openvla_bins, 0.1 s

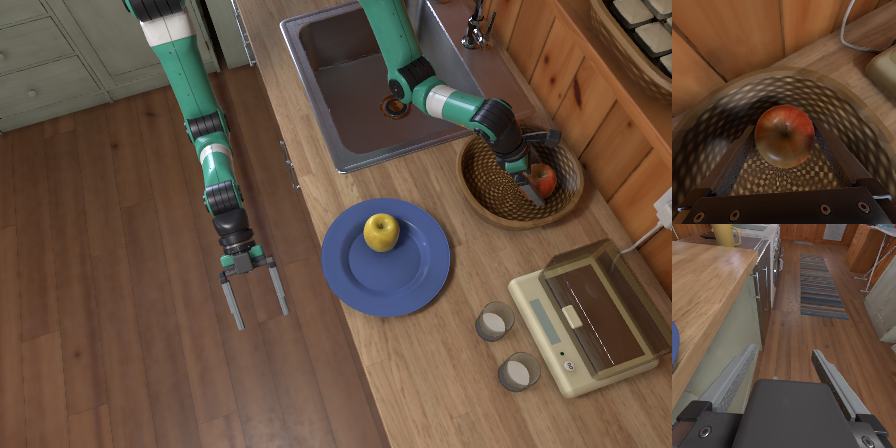R -145 182 1026, 30 95 11, -95 31 -9, 80. L 441 -90 1130, 61 43 66, -15 89 -44, 80. Base. Camera 1940, -6 -45 -89

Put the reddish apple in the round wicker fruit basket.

128 128 128 128 128 128 255 127 127 127 128 130 127 255 128 128 128
